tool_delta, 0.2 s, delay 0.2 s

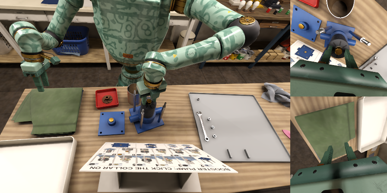R -413 489 387, -7 94 -33, 11 -33 -94, 38. L 57 497 341, 0 100 1, 93 -1 36, 40. Base. Camera 660, 6 81 59, 100 -8 0

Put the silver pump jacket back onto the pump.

R500500500 L539493448500500492539 B500500500
